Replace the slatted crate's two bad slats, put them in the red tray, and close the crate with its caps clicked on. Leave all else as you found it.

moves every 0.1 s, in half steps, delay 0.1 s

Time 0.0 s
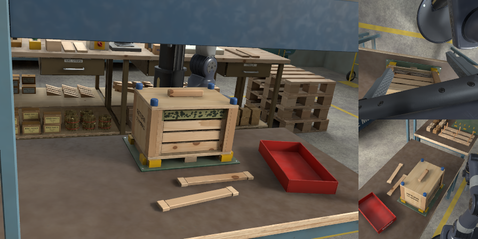C520 R489574678500600500568500573110e551507735

hold
B502497496
B506489484
B511479469
B516468455
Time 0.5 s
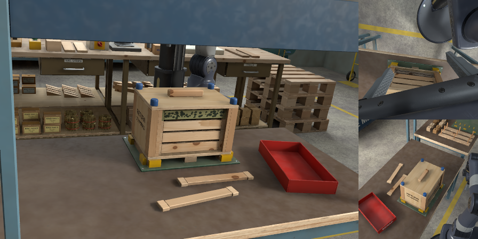C520 R485573675500600500572501570110e550507729

B520460444
B523455435
R500500498 B524451429
B524450428
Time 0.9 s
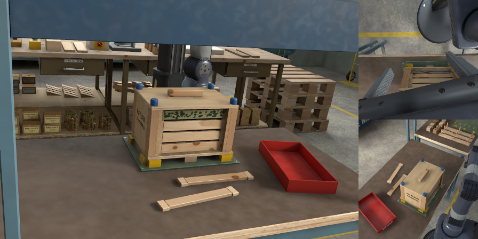C520 R467573665500600500583500555110e541507706

B523453433
B522457438
B518464448
B514473461
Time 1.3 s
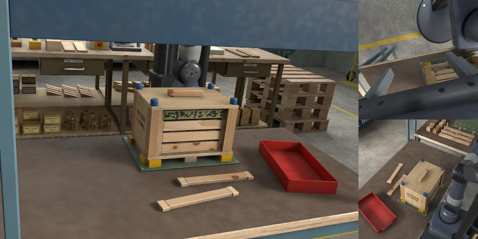C520 R448574658500600500592500539110e528507685

B509483475
hold
hold
R504498501500500500460 B500500500
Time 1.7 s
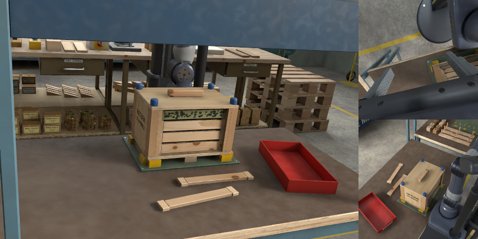C520 R443574658500600500594500535110e524507681

R503500494500496500460
R506500485500488500460
R513496476500480500500
R520494467500472500500
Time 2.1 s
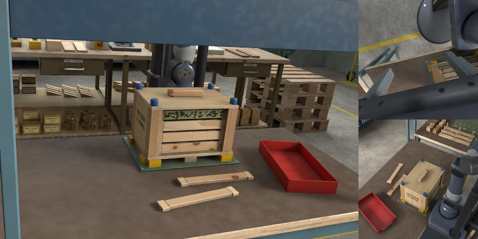C520 R444573655500600500591500542107e525507681

R523494463500466500460
R525494460500464500460
R525494458500464500460
R523494459500464500466
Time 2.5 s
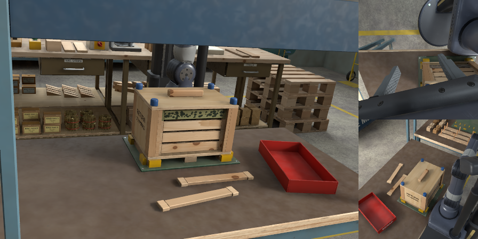C520 R450572646499600501576500565071e526508683

R523494459498464498500
R525494458498464498500
R525494458500464500500
R524494456500464500500
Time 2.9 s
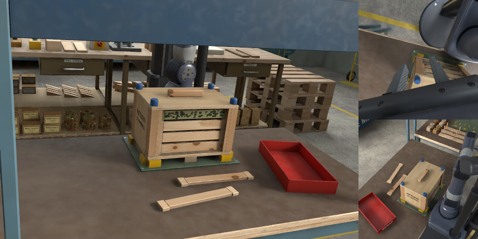C520 R455571637500600500556500583046e525508685

R522496457500464500500
R523496459500464500500
R525494458498464498500
R525494458498464498500
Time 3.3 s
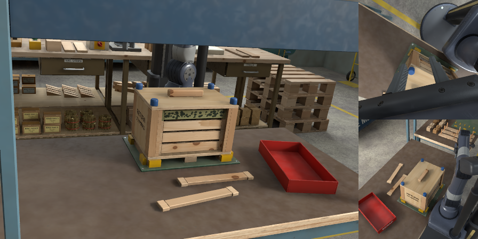C520 R460570628500600500531500595046e523508685

R523494459500466500500
R525494458500464500500
R525494458500464500500
R525494458500464500500
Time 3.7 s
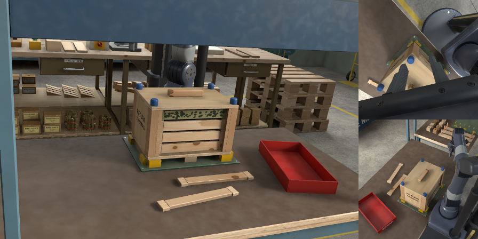C520 R466568619499600500505500600046e520507684

R523494459500464498500
R523494459498464498500
R523494459498466500500
R521494463500468500500
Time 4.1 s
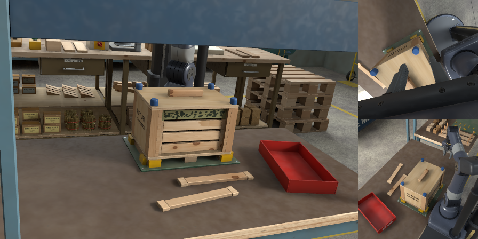C520 R471567610500600500478500598046e517507681

R517496474500476500500
R510498483500486500500
hold
R500500498500498498500
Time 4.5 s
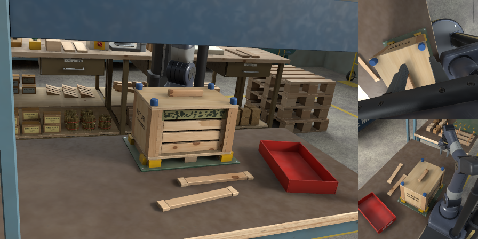C520 R474566606499600500466499594046e516507679

hold
hold
R500514502
R501534506
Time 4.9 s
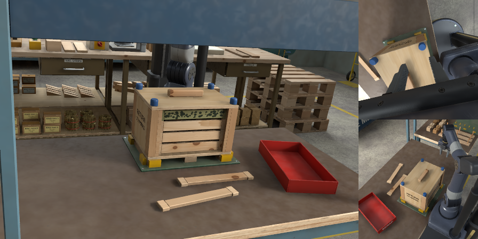C520 R473568606500600500466500594046e516507679

R501562510
R502586512498498500500
R502600512
R502600512
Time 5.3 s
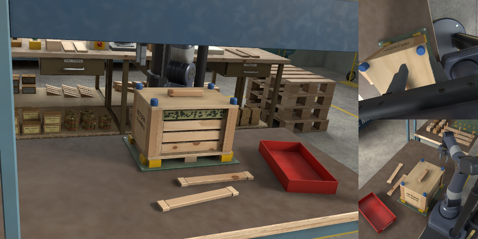C520 R474585609500600500465501594046e516507680

R499586508
R499574506
R500556502
R500538500
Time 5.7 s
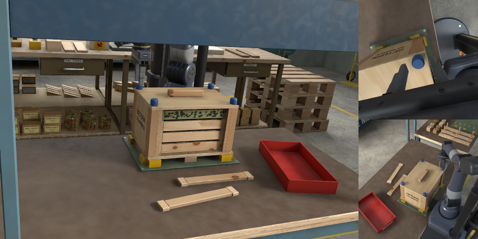C520 R474601610500600499465501594046e514507676

R500520500
hold
hold
R500498500500500502468
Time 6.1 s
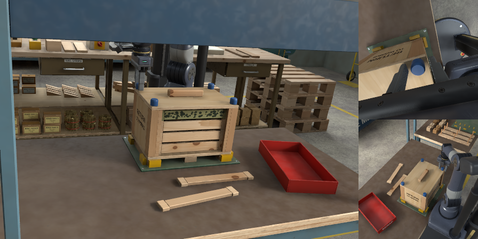C520 R474604610500600499465501594046e513507675

hold
hold
hold
hold
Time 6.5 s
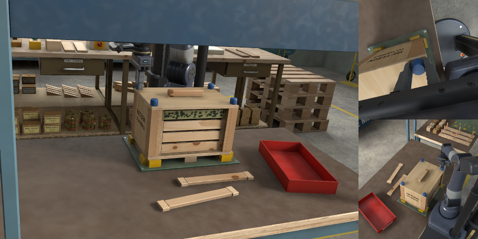C520 R474604610499600499465500594026e513507675

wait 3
R496498503
R492490503
R492472503
R494456501
R496468501
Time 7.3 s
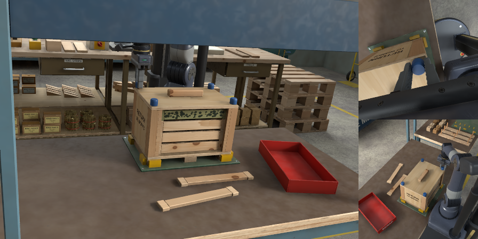C520 R473600610500600499465500594026e514507677

R500488500
hold
hold
R512498496
R526498495
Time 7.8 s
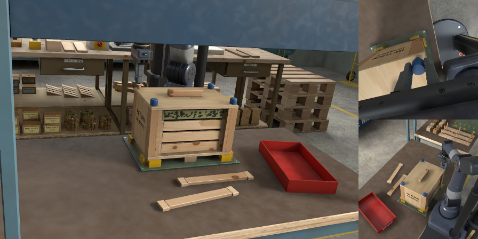C520 R473597610499600500465500594026e515507677

R545500490
R557504486
R549516489
R531526494500500498500
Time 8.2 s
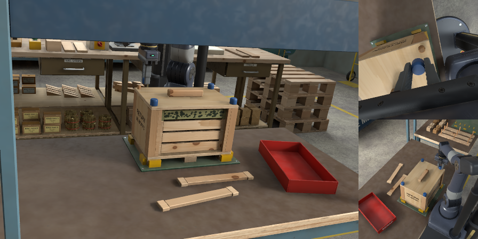C520 R483598608499600500465500594026e516507679

R516528496
R506524497
R500514500
hold
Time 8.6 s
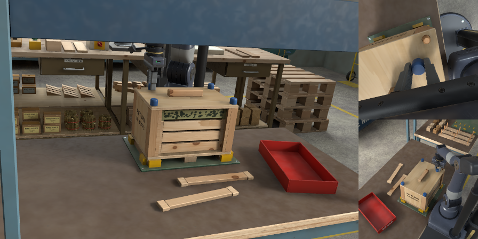C520 R486604607500600500465500594026e515507678

hold
hold
R500500500500500500511
hold
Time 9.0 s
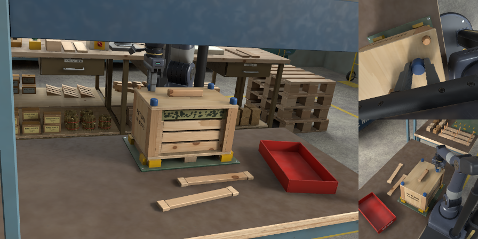C520 R486604607500600499465500594031e515507678

hold
hold
R500492500500500500509
R500478498
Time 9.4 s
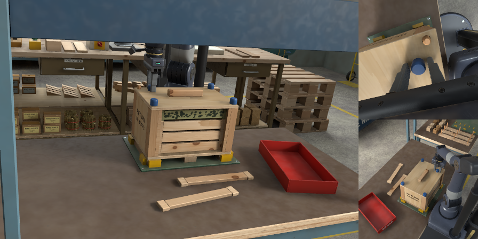C520 R486603607500600500465500594045e515507678

R502464484
R505454461
R507460434
R508476410
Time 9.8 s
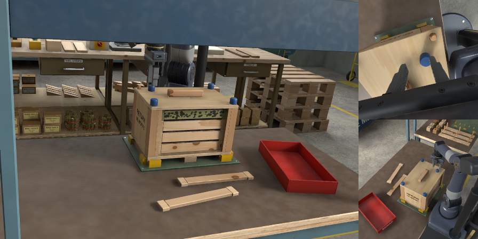C520 R487595599500600499465500594046e514507675

R510490396
R512494391
R512492395500498500500
R511492402
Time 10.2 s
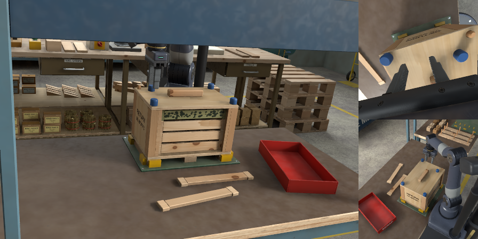C520 R490593577500600500464500593046e509510655

R509494418
R506496443
R504498471
R501498492
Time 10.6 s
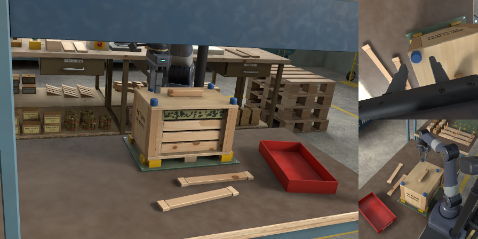C520 R492592563500600500464500593046e508514644

hold
hold
hold
hold
hold
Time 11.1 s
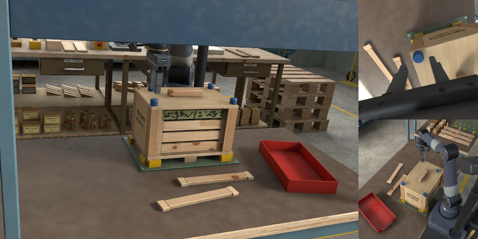C520 R492592563500600500464500593046e508514644

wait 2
R500510502
R500522502
R500538500
R498548502
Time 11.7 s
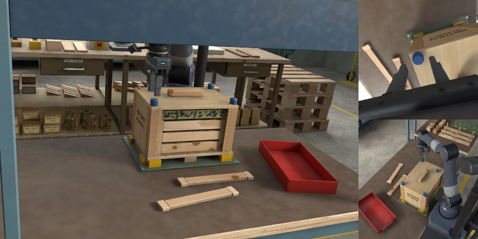C520 R492597563500600500464500593046e508514643

R498544502
R500530502
R500516500
hold
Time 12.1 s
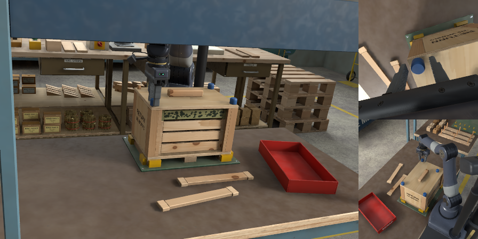C520 R492604563500600500464500593046e507515641

hold
R500498502500500500468
hold
hold
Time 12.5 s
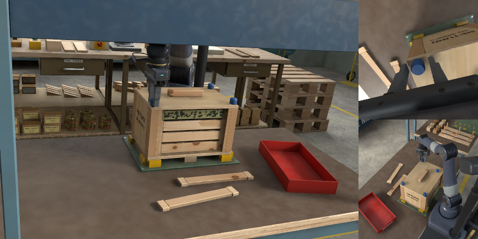C520 R492604563500600500464500593033e507515641

hold
hold
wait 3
R498496498
R495490495
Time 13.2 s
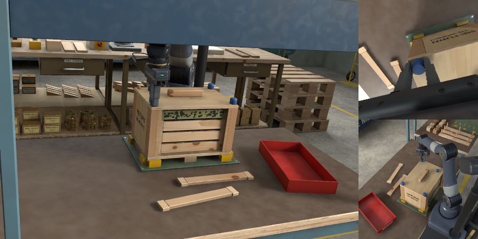C520 R492604563500600500464500593026e507515641

R495470495
R495452495
R496466497
R500488500
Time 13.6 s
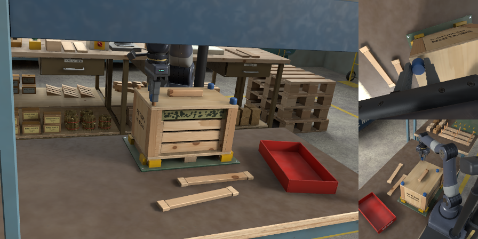C520 R491598562500600500464500593026e507515642

hold
hold
R506498511
R515498522
